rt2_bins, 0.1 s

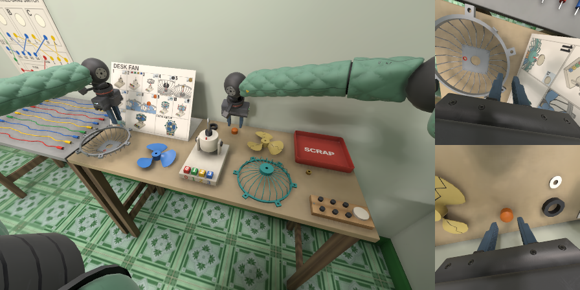R 806 205 50, 23 1 -97, -8 100 0, 42. L 605 694 82, 0 0 -100, 99 12 0, 20. Camera 139 38 509, 71 27 -65, 36 -93 0

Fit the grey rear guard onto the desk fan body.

0 129 128 131 127 143 128 158 128 128 128 128 128 128 208
